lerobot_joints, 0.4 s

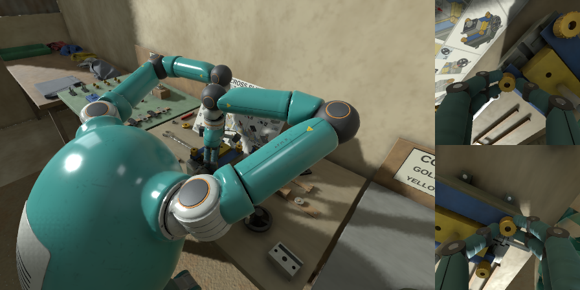R joints 133 55 -74 134 -65 85 79, 299 -53 959, 0 -1 -100, -87 -49 1, 16, tips 0 -19 145, 12 15 147, -12 14 146. L joints 124 52 -71 109 -74 94 -54, 431 46 960, 0 0 -100, -76 -65 0, 16, tips 0 19 145, 12 -14 146, -12 -15 147. Torso joints 380. Base. Camera -96 -437 1453, 58 54 -61, 69 -72 2
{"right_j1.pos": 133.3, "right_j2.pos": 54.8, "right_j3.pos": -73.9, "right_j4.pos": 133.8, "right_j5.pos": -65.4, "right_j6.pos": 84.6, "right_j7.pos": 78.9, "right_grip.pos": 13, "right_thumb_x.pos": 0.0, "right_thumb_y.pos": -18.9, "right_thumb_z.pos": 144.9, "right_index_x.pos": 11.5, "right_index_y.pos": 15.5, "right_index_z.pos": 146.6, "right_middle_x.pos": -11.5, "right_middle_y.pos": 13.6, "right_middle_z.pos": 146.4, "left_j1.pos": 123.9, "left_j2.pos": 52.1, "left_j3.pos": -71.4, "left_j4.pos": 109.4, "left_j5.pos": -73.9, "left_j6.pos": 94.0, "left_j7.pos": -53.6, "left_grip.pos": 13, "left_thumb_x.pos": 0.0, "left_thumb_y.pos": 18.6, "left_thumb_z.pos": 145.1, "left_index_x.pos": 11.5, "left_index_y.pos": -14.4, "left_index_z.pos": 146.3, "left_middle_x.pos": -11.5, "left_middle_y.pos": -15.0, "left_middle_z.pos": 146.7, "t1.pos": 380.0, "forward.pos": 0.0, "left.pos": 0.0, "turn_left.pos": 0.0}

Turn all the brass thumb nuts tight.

{"right_j1.pos": 133.5, "right_j2.pos": 54.9, "right_j3.pos": -73.8, "right_j4.pos": 133.7, "right_j5.pos": -65.3, "right_j6.pos": 84.6, "right_j7.pos": 79.0, "right_grip.pos": 18, "right_thumb_x.pos": 0.0, "right_thumb_y.pos": -21.9, "right_thumb_z.pos": 143.9, "right_index_x.pos": 11.5, "right_index_y.pos": 18.5, "right_index_z.pos": 145.6, "right_middle_x.pos": -11.5, "right_middle_y.pos": 16.6, "right_middle_z.pos": 145.5, "left_j1.pos": 124.0, "left_j2.pos": 52.2, "left_j3.pos": -71.2, "left_j4.pos": 109.3, "left_j5.pos": -73.7, "left_j6.pos": 94.1, "left_j7.pos": -53.9, "left_grip.pos": 18, "left_thumb_x.pos": 0.0, "left_thumb_y.pos": 21.7, "left_thumb_z.pos": 144.0, "left_index_x.pos": 11.5, "left_index_y.pos": -18.3, "left_index_z.pos": 145.4, "left_middle_x.pos": -11.5, "left_middle_y.pos": -19.2, "left_middle_z.pos": 145.8, "t1.pos": 380.2, "forward.pos": -0.1, "left.pos": -0.1, "turn_left.pos": 0.0}
